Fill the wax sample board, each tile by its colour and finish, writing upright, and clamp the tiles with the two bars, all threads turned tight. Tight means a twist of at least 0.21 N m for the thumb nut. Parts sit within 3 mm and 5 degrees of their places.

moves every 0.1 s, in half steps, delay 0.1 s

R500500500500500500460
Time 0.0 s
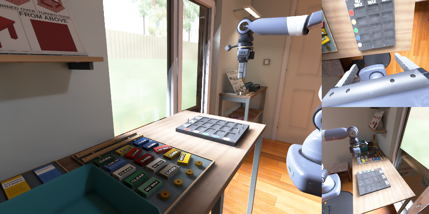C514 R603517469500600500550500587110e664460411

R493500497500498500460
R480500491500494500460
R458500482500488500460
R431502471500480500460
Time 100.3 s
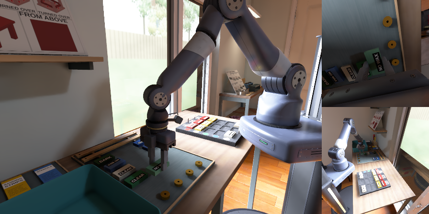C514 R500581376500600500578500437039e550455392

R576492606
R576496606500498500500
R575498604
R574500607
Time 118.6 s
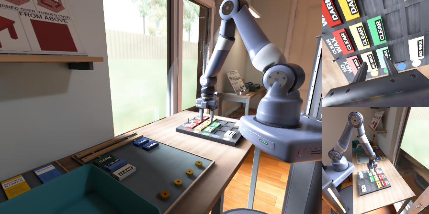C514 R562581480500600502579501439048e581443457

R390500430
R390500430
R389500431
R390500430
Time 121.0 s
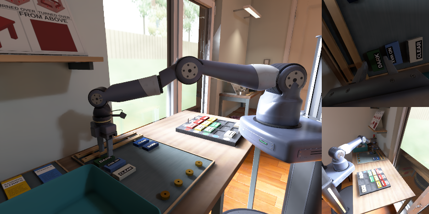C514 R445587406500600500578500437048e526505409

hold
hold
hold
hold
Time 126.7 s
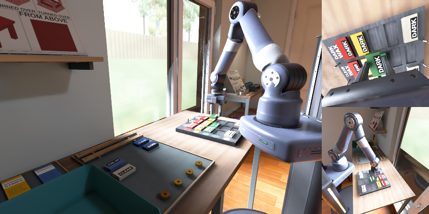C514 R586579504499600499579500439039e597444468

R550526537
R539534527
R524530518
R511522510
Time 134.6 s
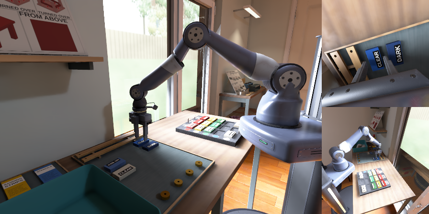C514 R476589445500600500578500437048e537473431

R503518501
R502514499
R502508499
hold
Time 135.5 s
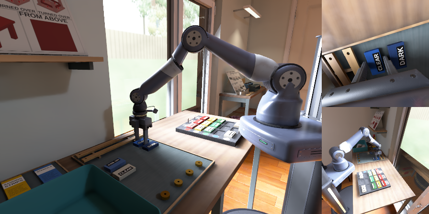C514 R476593445500600500578500437043e536476432

hold
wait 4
R503490501
R506478501
R519460504
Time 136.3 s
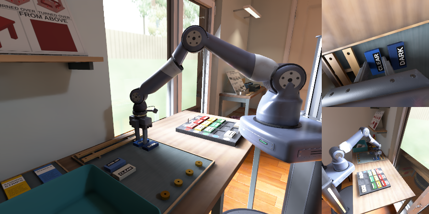C514 R476593445500600500578500437039e536476432

R538446511
R566442521
R592452531
R608470537
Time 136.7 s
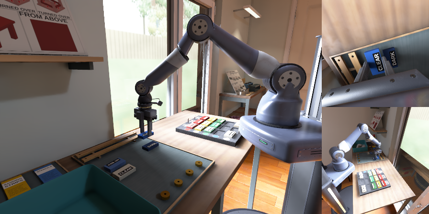C514 R484583448500600500578500437039e543464433

R618484538
R620494539500498500500
R622498540
R624500541
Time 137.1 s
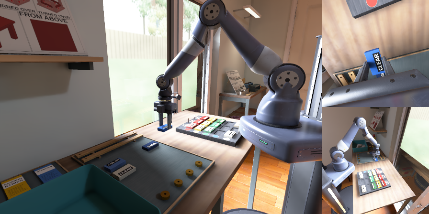C514 R509578456499600500578501438039e556451438

R622500540
R622500540
R622498540
R622498540499498498500
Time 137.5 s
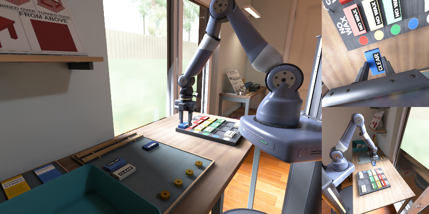C514 R536579465499600500578501438039e568444445

R624500541
R620500541
R616500539
R608500535502498499500
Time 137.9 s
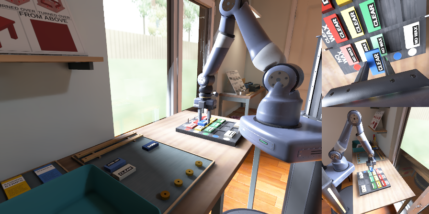C514 R563578474499600499579500438039e582440453

R598502534
R581510529
R567520523
R552528518
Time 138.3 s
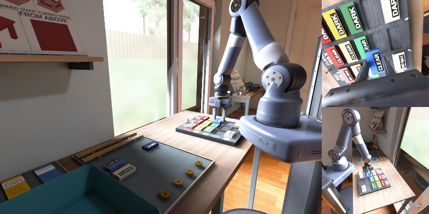C514 R584579481499600500579501439039e595439460

R538532514
R524528511
R510518505
R504510502
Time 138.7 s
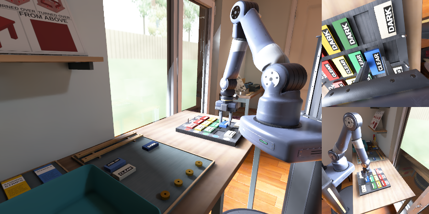C514 R593586485500600500579500439039e599445470

R502504499
hold
R499500498
hold
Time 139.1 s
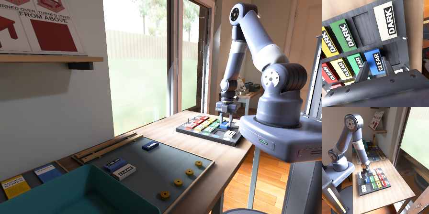C514 R594587485500600500579500439039e599445470

R500500500
hold
hold
R497500499
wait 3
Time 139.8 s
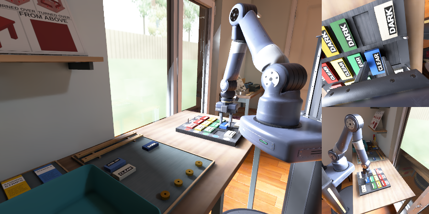C514 R593587485500600500579500439039e598445470

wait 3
R500504500
R500508500502500499500
R500508500
R500506500
R500506500
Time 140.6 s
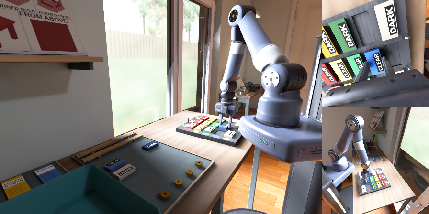C514 R593589485500600501579500439039e598447471

R500506500
R500506500
R500504500
hold
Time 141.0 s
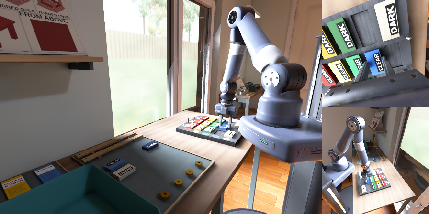C514 R593590485500600501579500439039e597448473

hold
R500502500500500500510
R500502500500500500506
hold
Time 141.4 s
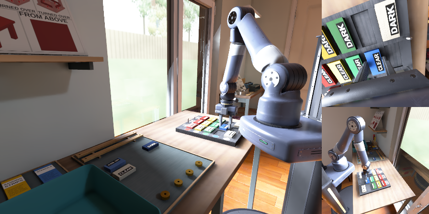C514 R593591485500600501579500439045e597448473

hold
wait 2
R501490497
R498480497
R490468492
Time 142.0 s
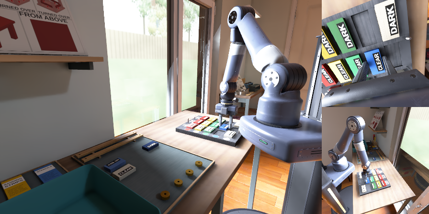C514 R593589485500600501579500439045e598446471

R479460485500500500503
R457464471
R433474455500498500500
R411488441
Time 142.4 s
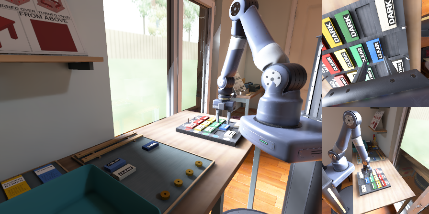C514 R586582480500600501579500439048e595441464

R400496434
R393500431
R392500429
R391500428
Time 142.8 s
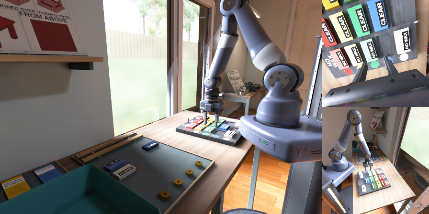C514 R564581466501600501580500440048e581440452

R392500429
R388500430498498501500
R390500430
R393500431
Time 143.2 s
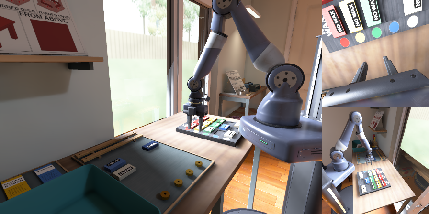C514 R540581451501600501580500440048e567442439

R389500429
R389500429
R389500429
R392500432
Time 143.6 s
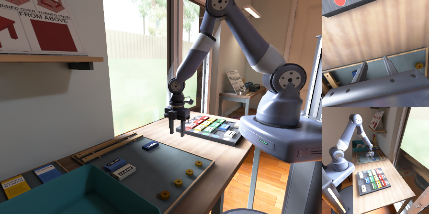C514 R517581435501600501580500440048e557447427

R392500432499498503500
R394500433
R393498431
R394498433
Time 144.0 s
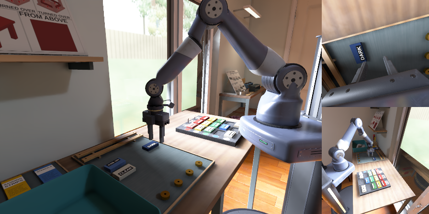C514 R490581418501600501581500441048e545458416

R394500433
R405500438
R414500444
R428504456
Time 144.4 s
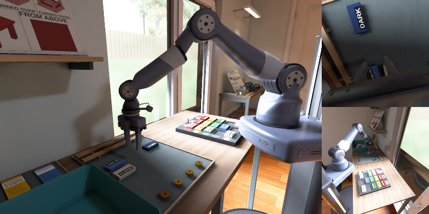C514 R471581405501600501581500441048e538468410

R439510461
R454520470
R468526480
R481524489498498501500
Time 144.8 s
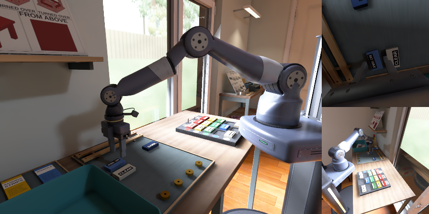C514 R458585397500600501581500441048e531485404

R488518493
R496510498
hold
R501500502
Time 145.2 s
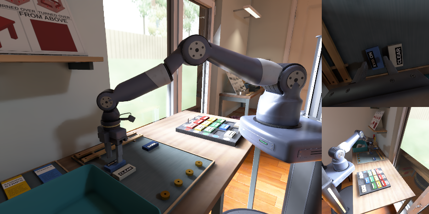C514 R456588396500600500581500442048e530488404

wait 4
R503498501
R504498502
hold
hold
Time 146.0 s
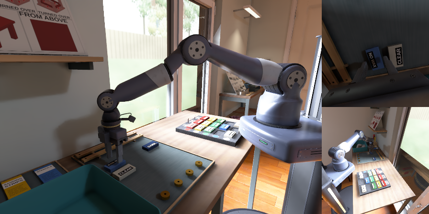C514 R456588396500600500581500442048e530488404

R503498501
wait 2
R500506500
R500516500
R503520501
R503518501
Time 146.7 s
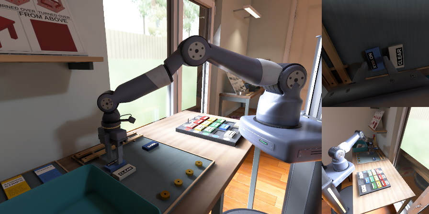C514 R456590396500600500581500442048e530490404

R501514502
R500510500
hold
hold
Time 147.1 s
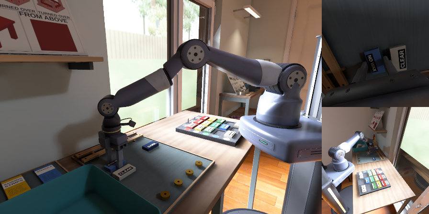C514 R456594396500600500581500442048e529492404

R501498502500500500482
hold
hold
R503498501
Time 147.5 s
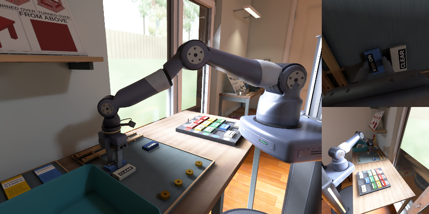C514 R456594396500600500581500442040e529492404

hold
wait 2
R501488502
R504478502
R518460510500490500500
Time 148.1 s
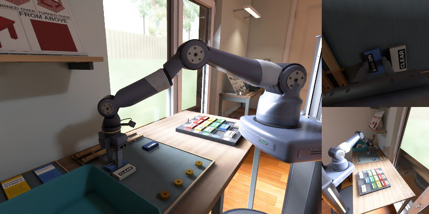C514 R456593396500600500581500442039e529491404

R534446519500476500500
R557440532500460500500
R579450544500446500500
R595468555500434500500
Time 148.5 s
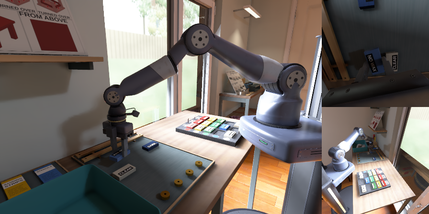C514 R465582401500600500593500462039e537471408

R602486558499428498500
R607494562501424497500
R607496562501424497500
R609498561499424498500
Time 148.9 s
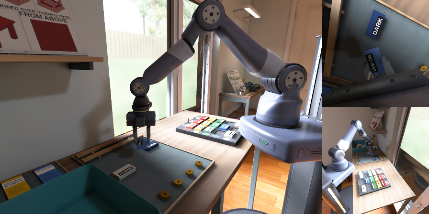C514 R484579412499600500600501508039e544459413

R605500558500424500500
R606500560502424499500
R606498560502424499500
R606498560499424498500
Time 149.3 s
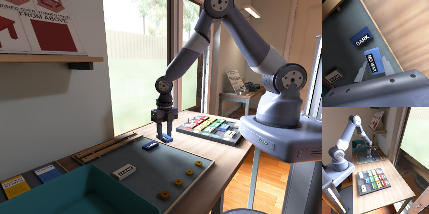C514 R507579425499600500579500561039e554449420

R609500561499424498500
R605500558502424499500
R603500560502424499500
R604500561502424499500
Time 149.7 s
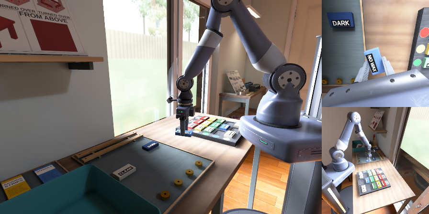C514 R531579438500600500533501594039e563442429

R603500560502426499500
R605498558502424499500
R602498558500426500500
R593500554500432500500
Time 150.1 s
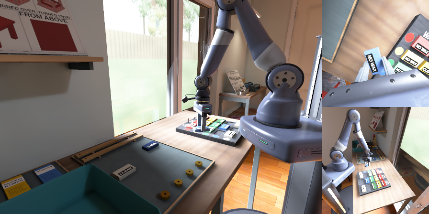C514 R553578451499600500476500597039e574438440

R585502550502438499500
R570512542502448499500
R561522535502456499500
R545528528502466499500
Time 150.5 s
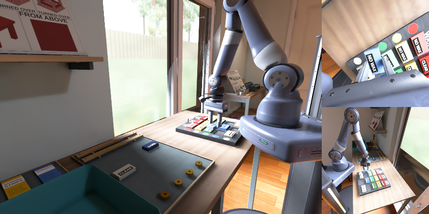C514 R572579462499600500435500576039e583438450

R533532521502474499500
R520528513502484499500
R510520505500492500500
R504510502
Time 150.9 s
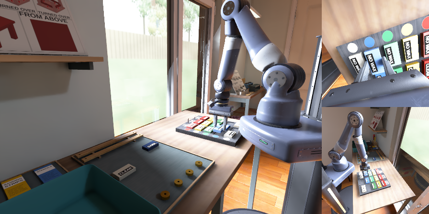C514 R580586467500600500421499562039e584443460

R501504502
hold
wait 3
R497500499
hold
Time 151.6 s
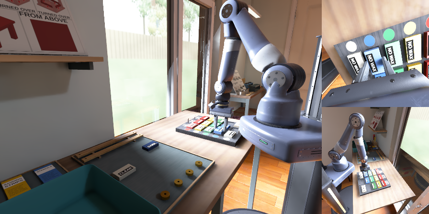C514 R580587467499600500421499561039e584444462

R499500498
R499500498
hold
hold
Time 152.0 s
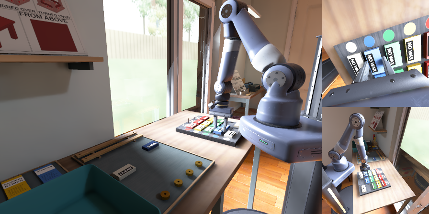C514 R580588467499600500421500561039e584444462

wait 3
R501504502
R501506502
R500506500498500501500
R502506499
R502506499
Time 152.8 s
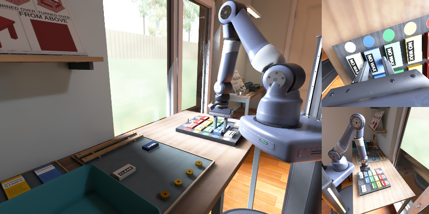C514 R580589467499600500421500561039e583445463

R500506500
R500506500
R500506500
hold
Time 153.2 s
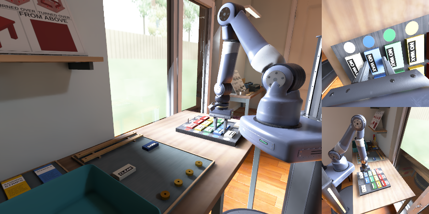C514 R580590467499600499421500561039e583447464

hold
R500500500500500500510
R500500500500500500506
hold
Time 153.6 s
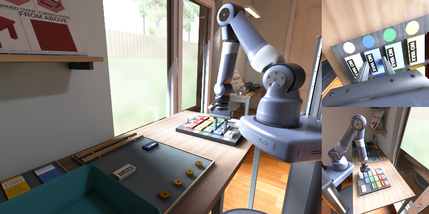C514 R580590467499600499421500561040e582447465

hold
hold
hold
R501492497
R499482498
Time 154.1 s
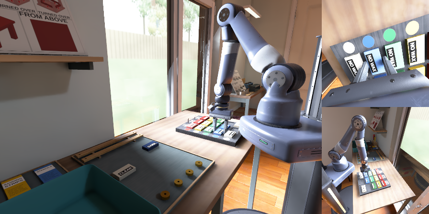C514 R580590467499600499421500561045e583447464

R494470499
R487460494
R467464486
R444474479500500500503
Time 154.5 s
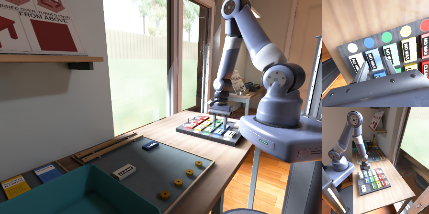C514 R576583466499600499421500561045e584440456

R415484472
R396494465
R387500461500502500500
R384500461
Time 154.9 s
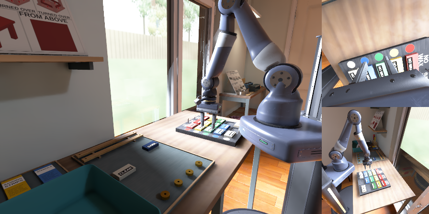C514 R558581459499600500421500561048e577440448

R383500459
R382500457
R383500459500502500500
R384500461
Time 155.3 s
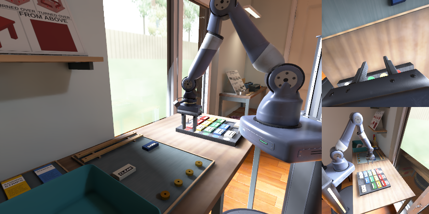C514 R533581450500600500421500562048e565444438

R384500461
R390500462
R398500464
R413500468
